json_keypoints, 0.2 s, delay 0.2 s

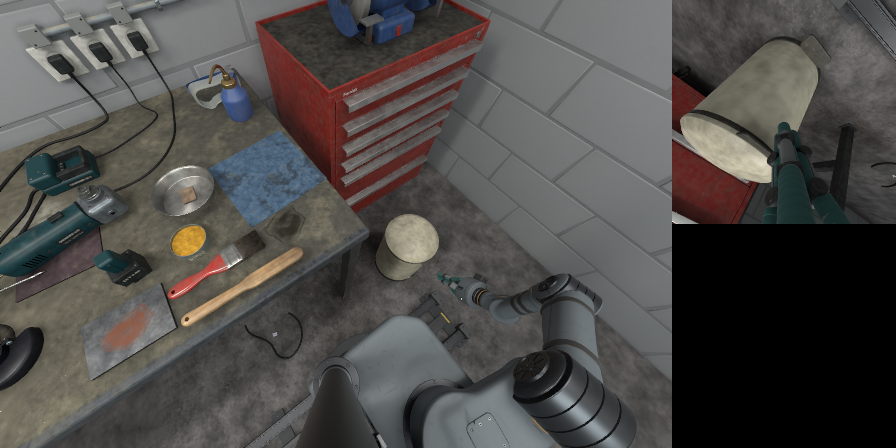R 507 179 355, 10 61 -78, -13 -77 -62, 2. Base. Camera -24 220 1394, 26 37 -89, 82 -57 0
{"arm": {"points": [495.2, 105.1, 448.7, 508.4, 187.0, 361.3, 505.6, 170.1, 347.8]}, "base": [0.0, 0.0, 0.000]}

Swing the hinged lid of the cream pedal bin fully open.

{"arm": {"points": [496.0, 116.6, 435.8, 509.6, 198.4, 348.5, 506.8, 182.8, 335.8]}}
